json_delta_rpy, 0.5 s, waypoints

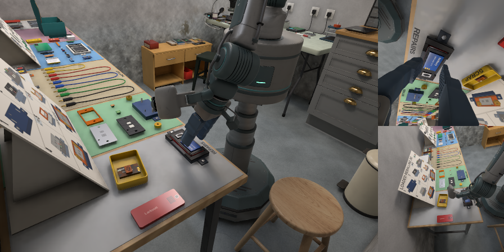R 637 -141 854, -4 -39 -92, 88 -44 15, 41. Base. Camera 1139 -5 1249, -80 -21 -56, -29 96 5

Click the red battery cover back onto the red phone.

{"arm": {"position": {"x": 79.4, "y": 13.7, "z": 0.0}, "rotation": {"roll": -8.1, "pitch": 1.3, "yaw": 32.0}, "grip": 0.54}, "base": {"forward": -0.1, "left": -0.1, "turn_left": 0.0}}
